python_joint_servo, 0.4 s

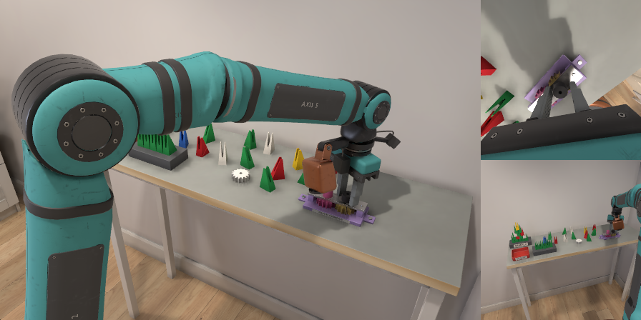R joints 4 9 99 0 72 -171, 732 -50 51, -1 0 -100, -24 -97 0, 34. Camera 84 -456 587, 54 66 -52, 77 -63 -1
arm.servo_j([0.074, 0.152, 1.727, 0.001, 1.264, -2.976])
arm.gripper.move(0.034)

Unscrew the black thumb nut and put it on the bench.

arm.servo_j([0.072, 0.152, 1.728, -0.002, 1.263, -2.627])
